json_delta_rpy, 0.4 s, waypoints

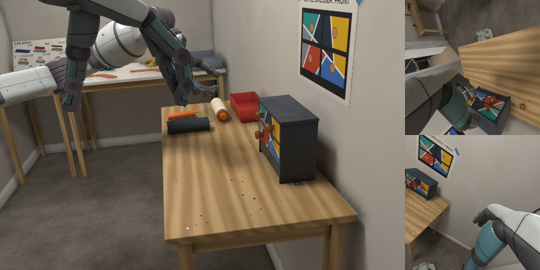R 687 -249 414, 0 0 -100, 100 0 0, 119, tips 21 -14 152, 30 130 154, 6 130 155. L 875 364 268, 86 1 -50, 30 80 53, 46, tips 22 -25 154, 34 -91 155, 9 -91 154. Base. Camera 749 -716 536, 7 92 -38, 99 -10 -7

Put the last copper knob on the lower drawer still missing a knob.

{"right": {"position": {"x": 0.3, "y": 0.0, "z": -0.4}, "thumb": {"thumb_x": -0.1, "thumb_y": 0.0, "thumb_z": 0.0}}, "left": {"position": {"x": 28.5, "y": 16.5, "z": 21.1}, "rotation": {"roll": -20.1, "pitch": 13.0, "yaw": 13.6}, "thumb": {"thumb_x": 0.5, "thumb_y": -0.6, "thumb_z": 0.1}, "index": {"index_x": 0.0, "index_y": -0.1, "index_z": 0.0}}}
